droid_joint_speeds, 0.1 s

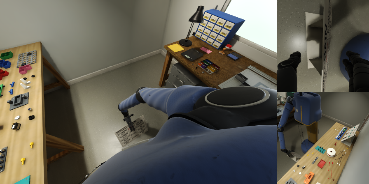R joints 44 8 -123 36 -46 8 -50, 533 -153 240, -30 -1 -95, -95 -1 30, 142, tips 0 -84 181, 15 84 180, -15 78 182. Torso joints 756. Base. Camera 119 -40 1561, 50 -29 -82, -50 -87 0

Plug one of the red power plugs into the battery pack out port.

[0.00, 0.00, 0.00, 0.00, 0.00, 0.00, 0.00, 0.00, 0.000, -0.014, -0.004, 0.000, 0.000, 0.000, 0.000, 0.000, 0.000, 0.000, 0.000, 0.000, 0.00]
